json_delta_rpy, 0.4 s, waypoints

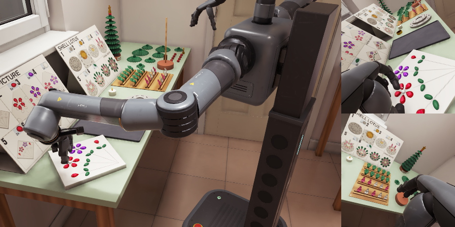R 419 -298 1096, 0 1 -100, 100 0 0, 96, tips 17 -13 122, 29 106 123, 6 107 125, -18 107 121. L 425 563 846, -4 -7 -100, -74 68 -1, 14, tips 17 -25 109, 26 -68 109, 6 -44 75, -13 -40 67. Camera -252 1021 1455, 46 -73 -50, -83 -55 3

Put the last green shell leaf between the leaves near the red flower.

{"right": {"position": {"x": 0.1, "y": 0.0, "z": 0.0}, "thumb": {"thumb_x": 0.0, "thumb_y": 0.1, "thumb_z": 0.0}}, "left": {"position": {"x": 24.0, "y": 30.5, "z": 42.9}, "rotation": {"roll": 2.2, "pitch": -1.5, "yaw": 23.9}, "grip": 0.40, "thumb": {"thumb_x": 0.0, "thumb_y": 16.0, "thumb_z": 7.0}, "index": {"index_x": 1.0, "index_y": -16.0, "index_z": 8.0}, "middle": {"middle_x": 0.0, "middle_y": 0.0, "middle_z": 0.1}, "ring": {"ring_x": -0.2, "ring_y": 0.0, "ring_z": -0.7}}}
